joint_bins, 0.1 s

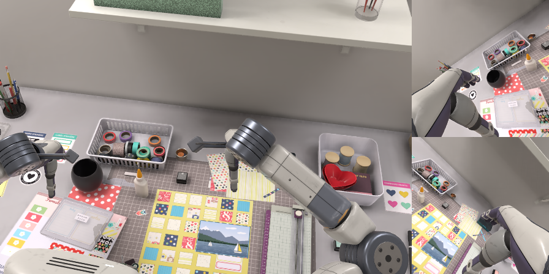R joints 100 59 -63 115 -101 99 -128, 501 -258 361, 0 0 -100, 100 0 0, 96, tips 15 -12 123, 21 106 124, 4 106 125, -13 107 122, -28 104 102. L joints 83 46 -60 115 62 -98 59, 545 174 274, 0 0 -100, -100 0 0, 96, tips 15 12 123, 21 -106 124, 4 -106 125, -13 -107 122, -28 -104 102. Torso joints 603. Base. Camera -161 -174 1170, 68 -2 -73, -1 -100 2

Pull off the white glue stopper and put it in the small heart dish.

128 129 128 128 128 127 127 255 128 128 128 128 128 128 128 128 128 128 128 128 128 128 128 128 127 128 128 128 127 129 255 128 128 128 128 128 128 128 128 128 128 128 128 128 128 128 128 128 128 128
